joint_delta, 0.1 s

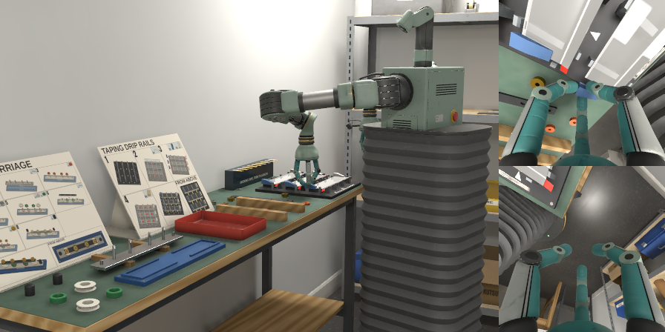R joints 105 53 -119 120 -112 86 -67, 406 -271 118, -6 0 -100, 27 -96 -2, 37, tips 0 -27 146, 23 14 147, -23 13 146. L joints 82 39 -104 118 -129 89 -51, 406 156 41, -3 -3 -100, -26 -96 3, 16, tips 0 16 146, 13 -8 146, -15 -8 145. Torso joints 436. Base. Camera -1134 2097 505, 68 -72 -16, -72 -69 0

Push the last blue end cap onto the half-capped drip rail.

R500500500500500500500501t500501500i500500500m500500500 L495501502499502492495485t500497499i498501499m504504497 B500500500
